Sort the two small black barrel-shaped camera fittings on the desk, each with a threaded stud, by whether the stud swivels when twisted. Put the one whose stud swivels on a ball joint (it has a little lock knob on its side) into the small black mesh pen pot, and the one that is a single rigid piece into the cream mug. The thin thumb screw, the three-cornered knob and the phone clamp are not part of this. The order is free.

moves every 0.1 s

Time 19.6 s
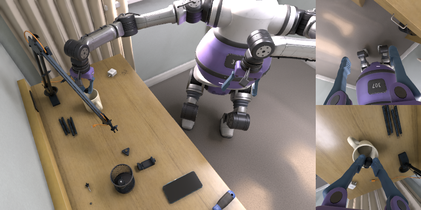C552 R416678409491599494402492516017e460640480 L576653385500600500403500523100e655605386

R500512500
R501523500
R501529500
R500529500
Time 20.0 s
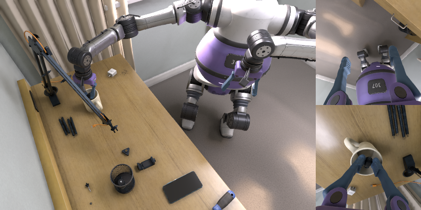C552 R416687409491599494402492516017e460642481 L576653385500600500403500523100e655605386

R500523500
R500516500500500500510
R500508500500500500505
R500503500
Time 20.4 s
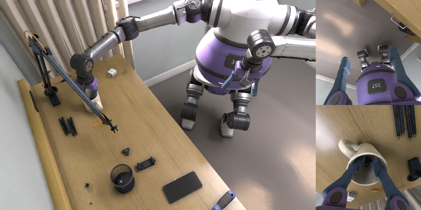C552 R416695409491599494402492516022e460645481 L576653385500600500403500523100e655605386

hold
hold
hold
hold
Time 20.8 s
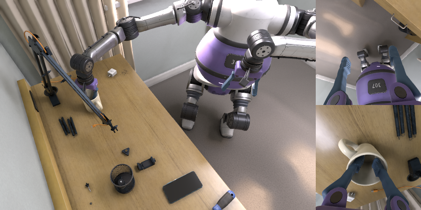C552 R416695409491599494402492516022e461645481 L576653385500600500403500523100e655605386

hold
hold
hold
hold
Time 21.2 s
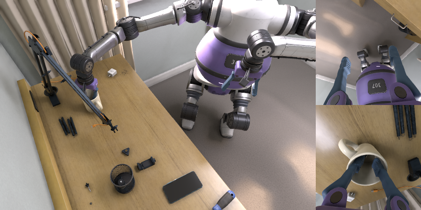C552 R416695409491599494402492516022e460645481 L576653385500600500403500523100e655605386

R500489500
R500477500
R501468501
R503464503500500500522
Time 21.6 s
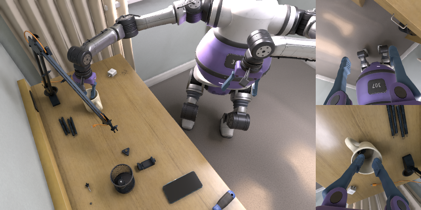C552 R417684409491599494402492516022e460642481 L576653385500600500403500523100e655605386

R510463508
R519463513500500500540
R524464517500500500535
R525468518500500499520
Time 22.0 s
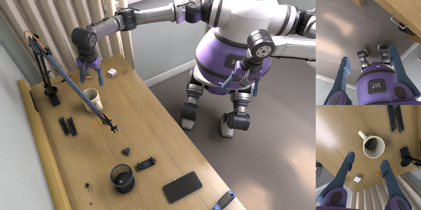C552 R425668415491599494402492516074e458637488 L576653385500600500403500523100e655605386

R521475515
R515483511
R507492505
hold
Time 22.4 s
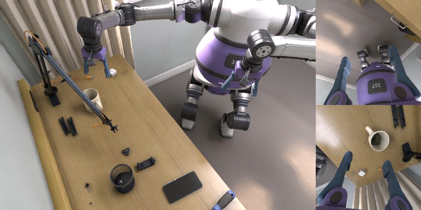C552 R430661419491599494402492516080e458635494 L576653385500600500403500523100e655605386

hold
hold
hold
hold
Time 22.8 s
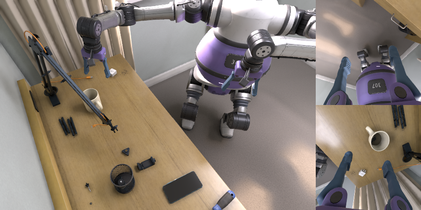C552 R430661419492599494402493516080e458635494 L576653385500600500403500523100e655605386

hold
hold
hold
hold
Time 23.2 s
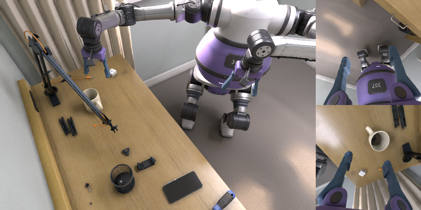C552 R430661419492599494402493516080e458635493 L576653385500600500403500523100e655605386

done
